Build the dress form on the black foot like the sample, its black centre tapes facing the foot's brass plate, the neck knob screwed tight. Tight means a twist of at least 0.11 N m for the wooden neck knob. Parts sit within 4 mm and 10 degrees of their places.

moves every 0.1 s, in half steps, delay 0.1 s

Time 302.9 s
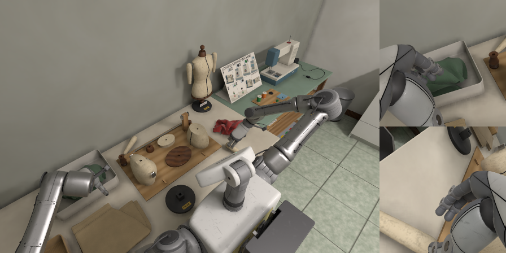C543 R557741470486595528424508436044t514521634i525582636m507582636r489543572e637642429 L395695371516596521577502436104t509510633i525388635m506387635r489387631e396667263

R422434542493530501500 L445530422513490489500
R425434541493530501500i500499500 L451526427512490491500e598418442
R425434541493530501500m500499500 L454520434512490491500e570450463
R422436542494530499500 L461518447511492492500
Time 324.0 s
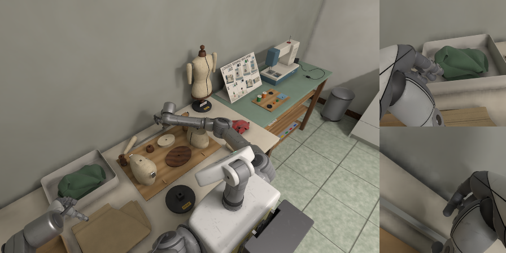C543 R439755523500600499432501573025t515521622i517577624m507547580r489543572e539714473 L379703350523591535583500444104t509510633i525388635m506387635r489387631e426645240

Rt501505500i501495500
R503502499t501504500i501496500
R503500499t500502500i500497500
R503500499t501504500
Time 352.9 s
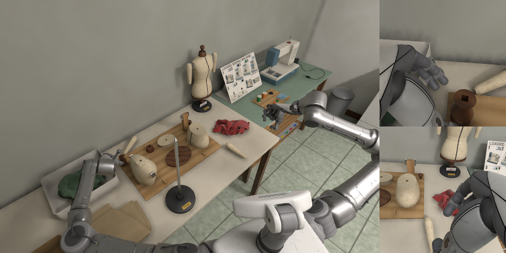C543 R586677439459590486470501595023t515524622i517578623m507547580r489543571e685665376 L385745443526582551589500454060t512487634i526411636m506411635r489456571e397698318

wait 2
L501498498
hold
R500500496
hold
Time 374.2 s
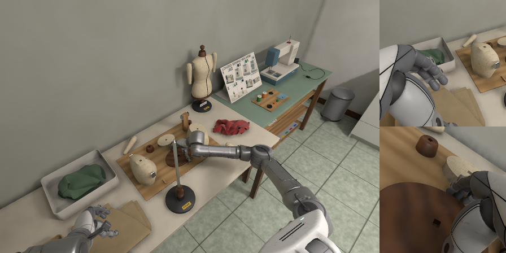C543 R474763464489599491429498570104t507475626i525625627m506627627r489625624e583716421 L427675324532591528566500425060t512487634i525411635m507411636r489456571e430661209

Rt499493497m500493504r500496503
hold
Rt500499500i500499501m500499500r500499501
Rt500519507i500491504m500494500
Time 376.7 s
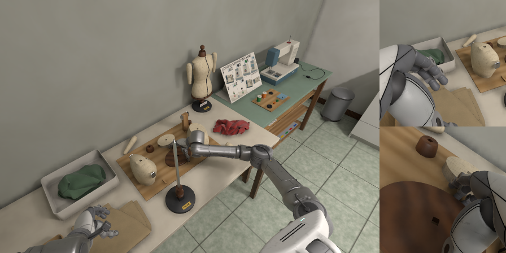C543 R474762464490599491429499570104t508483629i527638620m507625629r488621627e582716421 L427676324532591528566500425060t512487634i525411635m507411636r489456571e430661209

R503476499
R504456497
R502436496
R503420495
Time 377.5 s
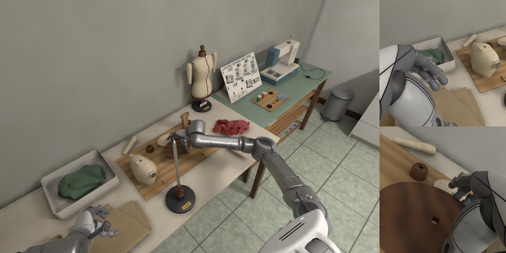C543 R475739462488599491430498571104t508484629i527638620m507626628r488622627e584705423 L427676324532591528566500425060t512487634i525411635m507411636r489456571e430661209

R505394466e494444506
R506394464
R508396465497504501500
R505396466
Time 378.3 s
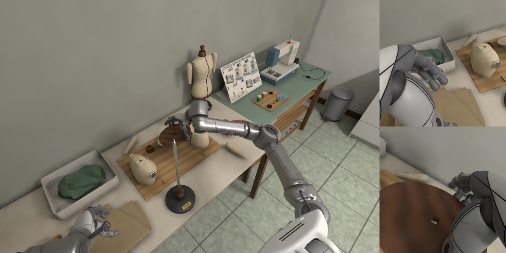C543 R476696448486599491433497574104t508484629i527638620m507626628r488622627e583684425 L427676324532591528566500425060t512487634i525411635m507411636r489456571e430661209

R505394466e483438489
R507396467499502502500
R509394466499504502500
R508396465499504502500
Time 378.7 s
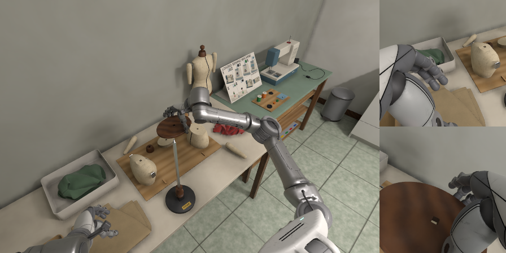C543 R477675441486599491435498576104t508484629i527638620m507626628r488622627e580671423 L427676324532591528566500425060t512487634i525411635m507411636r489456571e430661209

R506396464
R506396464499504502500
R508398461
R510408448
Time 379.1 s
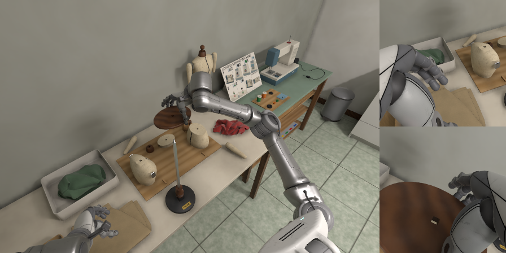C543 R477654434485598491437498578104t508484629i527638620m507626628r488622627e575659419 L427676324532591528566500425060t512487634i525411635m507411636r489456571e430661209

R511422433500502500500e484448475
R513448414e494458481
R514472400500502500500e511458483
R516494397e516466488
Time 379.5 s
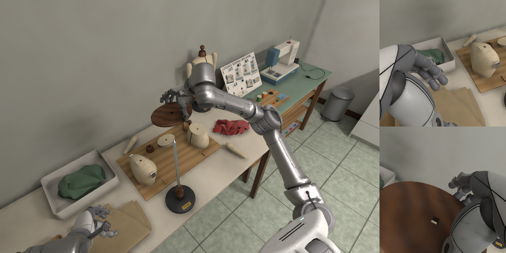C543 R479641419484598491438498579104t508484629i527638620m507626628r488622627e572648414 L427676324532591528566500425060t512487634i525411635m507411636r489456571e430661209

R515504399e521462486
R513508409e513470489
R511506422e501482489
R510504440e495490493
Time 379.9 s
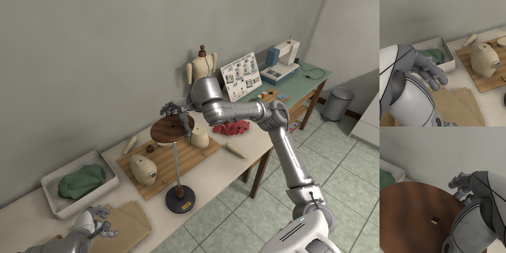C543 R481641399484598491439497579104t508484629i527638620m507626628r488622627e576640411 L427676324532591528566500425060t512487634i525411635m507411636r489456571e430661209

R508504456e502486492
R506500476e503488495
Re501496498
R505498498
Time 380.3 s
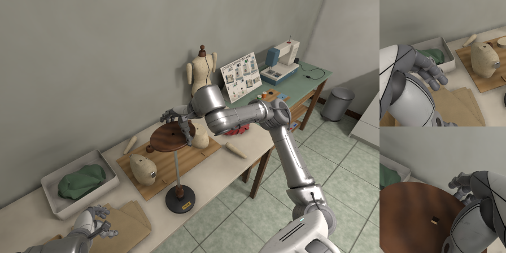C543 R482642391484598491439497579104t508484629i527638620m507626628r488622627e576637410 L427676324532591528566500425060t512487634i525411635m507411636r489456571e430661209

hold
R503500499
R502508501
R502518501502502501500
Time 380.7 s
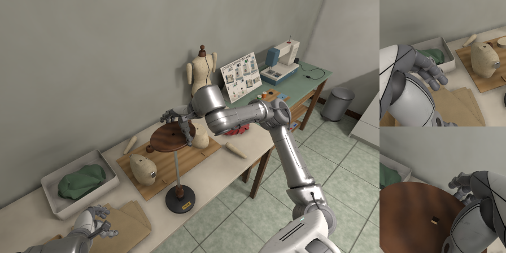C543 R482643391485598491439498579104t508484629i527638620m507626628r488622627e576637410 L427676324532591528566500425060t512487634i525411635m507411636r489456571e430661209

R504524502
R504524502
R504524500
R503524499
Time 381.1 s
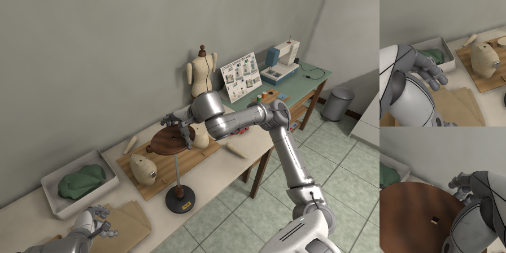C543 R481648392484598492439497579104t508484629i527638620m507626628r488622627e577640411 L427676324532591528566500425060t512487634i525411635m507411636r489456571e430661209

R503522499501500498500
R503524499
R503536499500500500500
R504550500
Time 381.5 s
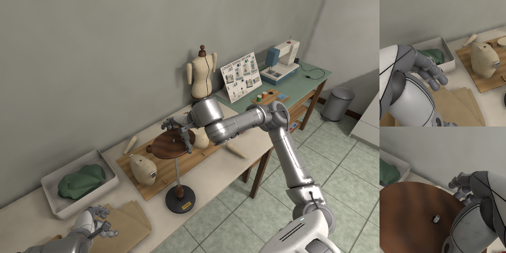C543 R481653391485599492439497579104t508484629i527638620m507626628r488622627e577642413 L427676324532591528566500425060t512487634i525411635m507411636r489456571e430661209

R504568502
R504582502
R502590501e507546520
R504590502
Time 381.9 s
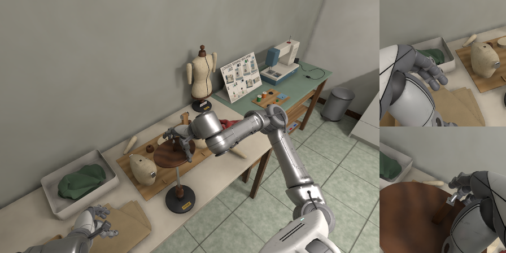C543 R481669392485599492439497580104t508484629i527638620m507626628r488622627e578649416 L427676324532591528566500425060t512487634i525411635m507411636r489456571e430661209

R504590500
R504590500
R502590501498500499500
R502592501
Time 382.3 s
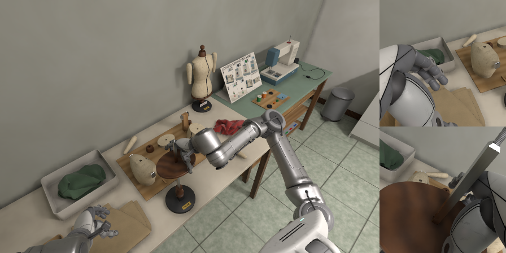C543 R481688392485599492439497579104t508484629i527638620m507626628r488622627e580659420 L427676324532591528566500425060t512487634i525411635m507411636r489456571e430661209

R502590501
R502590501e500556512
R502590501e501554510
R503590499e499554506
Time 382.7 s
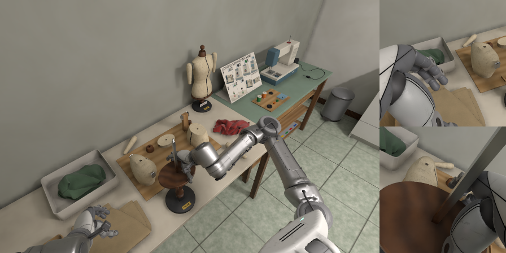C543 R481707392485599492439498580104t508485629i527638620m507626628r488622627e580671423 L427676324532591528566500425060t512487634i525411635m507411636r489456571e430661209

R504588500 Le498500504
R504582502
R504568502
R503554499
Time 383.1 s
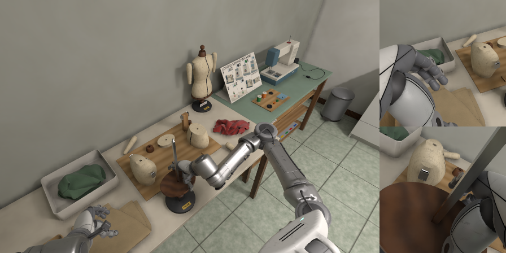C543 R481725393486599491439498580104t508485629i527638620m507627628r488622627e580682424 L427676324532591528566500425060t512487634i525411635m507411636r489456571e430660209

R503536499
R502522501
R502516501
R503514499
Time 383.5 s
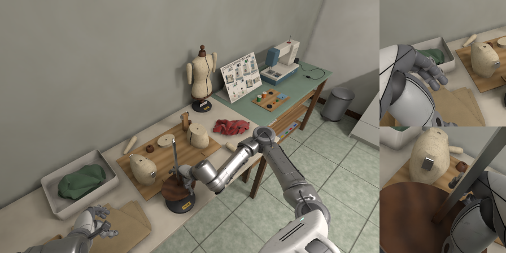C543 R481732393485599491439498580104t508485629i527638620m507627628r488622627e580688424 L427676324532591528566500425060t512487634i525411635m507411636r489456571e430660209

R503508499
hold
hold
hold
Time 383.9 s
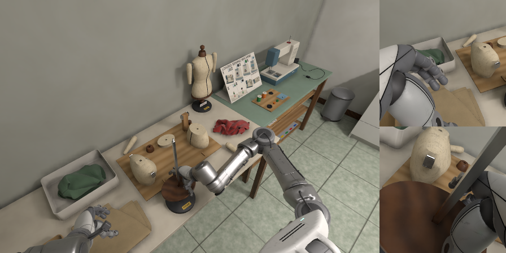C543 R481734393485599492439498580104t508485629i527638620m507627628r488622627e580690424 L427676324532591528566500425060t512487634i525411635m507411636r489456571e430660209

hold
Rt502516504m500490502r501493502
Rt500500501m500500501r500500501
Rt500499500m500501500r500501500
Ri500501499m500500499r500500499
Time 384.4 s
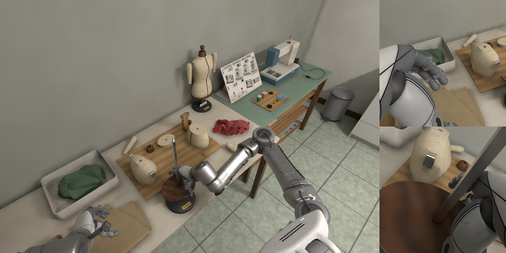C543 R481734393485599492439498580104t508484629i527638620m507628628r488624627e580690424 L427676324532591528566500425060t512487634i525411635m507411636r489456571e430660209

Rt500499500i500502498m500500499r500500499
Ri500502498m500501499r500501499
Rt500497499i500503497m500503497r500503498
Rt500497499i500502499
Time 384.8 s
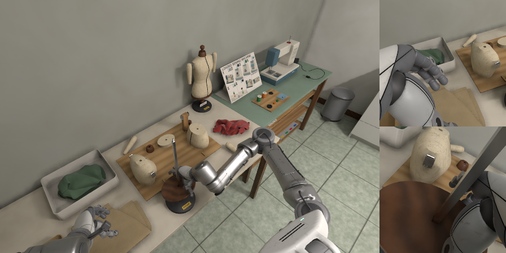C543 R481734393485599491439498580104t508481629i527639618m507629627r488625626e580690424 L427676324532591528566500425060t512487634i525411635m507411636r489456571e430660209

Ri500499500r500502498
Rt499496498i499494504m500500499r501503497
R504500502t499495498i498492505m500499500r501504496
Rt499495498i498493504
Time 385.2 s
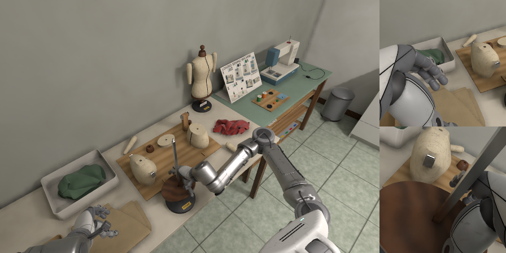C543 R481734393485599491439498580104t507477628i527638619m507631624r488628623e580690424 L427676324532591528566500425060t512487634i525411635m507411636r489456571e430660209

R514496508t500497498i499495502m500499500r500501499
R531488519i499497501
R548482533i500498501
R559476542t500499500i500499501
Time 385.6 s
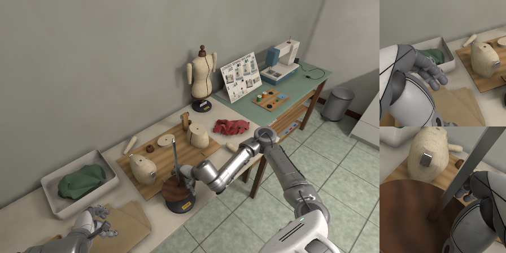C543 R483734395485599492440498580104t507472625i525631623m507630624r489631620e583690425 L427676324532591528566500425060t512487634i525411635m507411636r489456571e430660209

R562476545e582474508
R563476548500502500500
R559476555499506502500t500500499
R557478563501514503500t500501500
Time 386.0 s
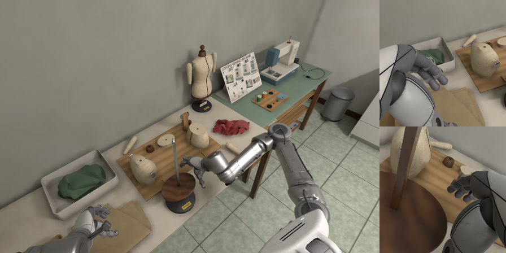C543 R495729404485598492440498580104t507472625i525630624m507630624r489631620e600685426 L427676324532591528566500425060t512487634i525411635m507411636r489456571e430660209

R548480570502522505500t500501500
R534486571503530506500t500499500
R521488571502534508500t500499500
R512492566502536508500t500500501e503502499
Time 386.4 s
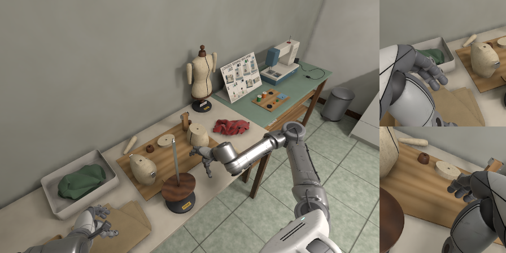C543 R504725418480598495452495588104t507472625i525630624m507630624r489631620e613683425 L428676324532591528566500425060t512487634i525411635m507411636r489456571e430660209

R507494563504536509500t500501500e497500501
R506494560504536509500e492506502
R507492558504536509500e489508503
R507494558504536509500t500499500
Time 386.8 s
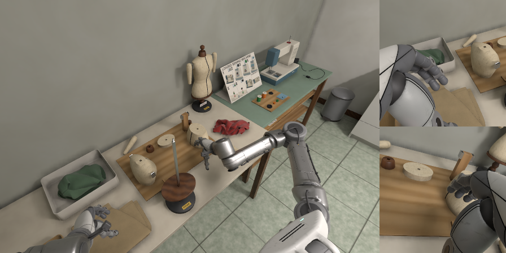C543 R506724431474597502476491597104t507472625i525630624m507630624r489630620e613683425 L427676324532591528566500425060t512487634i525411635m507411636r489456571e430661209

R506496560504536509500
R504496559504536509500t500499500
R504494559504536509500t500501500
R504494559504536509500t500499499
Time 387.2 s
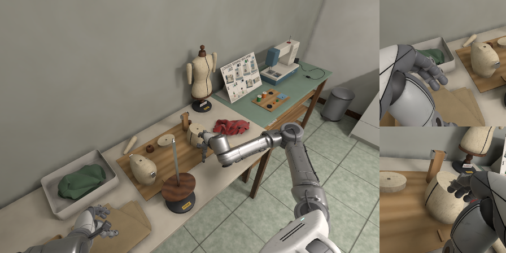C543 R506723444469595511502489599104t507473626i525630624m507630624r489631620e610685425 L427676324532591528566500425060t512487634i525411635m507411636r489456571e430660209

R504494559504534509500
R505494557504534509500
R505494557504536509500e469506503
R504494559504536509500e465502501
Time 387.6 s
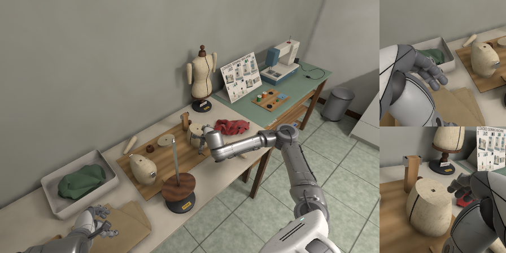C543 R507722457467592521527488595104t507472625i525630624m507630624r489630620e605687426 L427676324532591528566500425060t512487634i525411635m507411636r489456571e430660209

R506494560504536509500
R504496559504536509500
R504494559504536509500
R504494559504536509500
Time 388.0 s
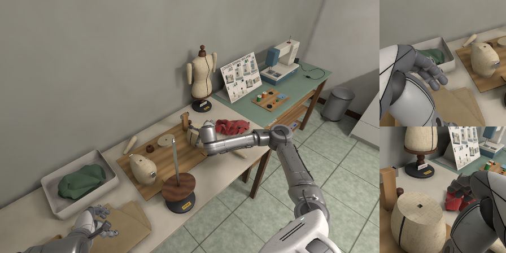C543 R507721470469590531552488585104t507473625i525630624m507630624r489630620e599688426 L427676324532591528566500425060t512487634i525411635m507411636r489456571e430660209

R504498559504534509500
R501508560505534507500
R498524554503528506500
R493544542503516504500e460524494
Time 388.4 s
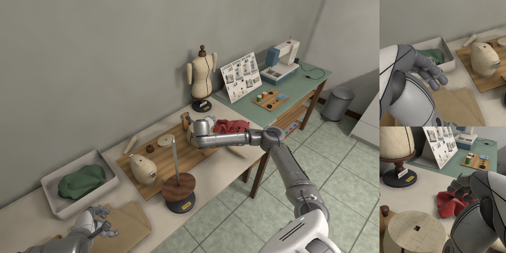C543 R508721483472587541572490569104t507472625i525630624m507630624r489631620e590690426 L427676324531591528566500425060t512487634i525411635m507411636r489456571e430660209

R492552527502506501500e473520495
R493546517502502501500
R498530508
R501514503
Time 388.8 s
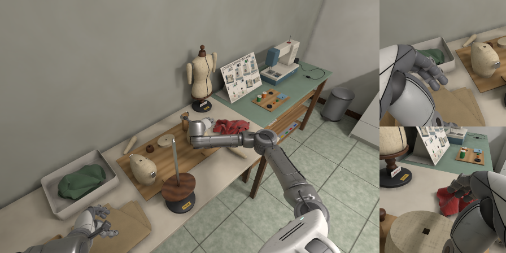C543 R506731490474586543577491563104t507472625i525630624m507630624r489630620e584694425 L427676324532591528566500425060t512487634i525411635m507411636r489456571e430660209

hold
hold
R496518507t500501500i500498501m500498501r500498502
R490538518t500501501m500499500r500497502
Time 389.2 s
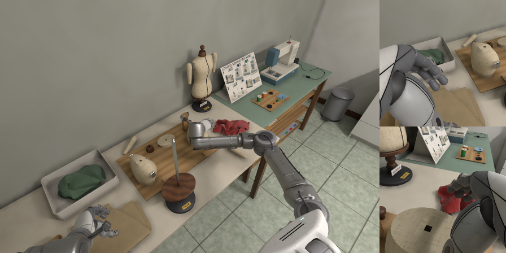C543 R506733491474586544577491563104t507473625i525629624m507630624r489630620e584696425 L427676324532591528566500425060t512487634i525411635m507411636r489456571e430660209

R487548520t499510504i500494503m500497501
R488544521t500502500i500498501m500498502
R490538518500500500500t499505502i500498501m500499501
R492530514t499516505i499492504m500495502
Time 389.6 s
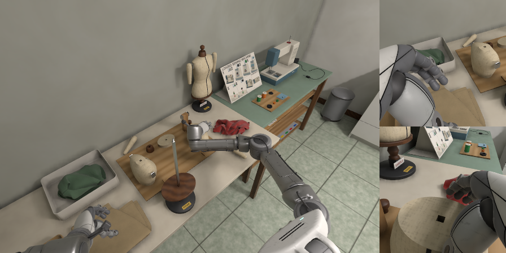C543 R503742495474586543577491563104t507478627i525625626m507627626r489628622e579700423 L427676324532591528566500425060t512487634i525411635m507411636r489456571e430660209

R498516508t500500499i500501499m499500500
R501506503t499504501i500499500m500499501
Rt499489495i500505498m500502500
hold
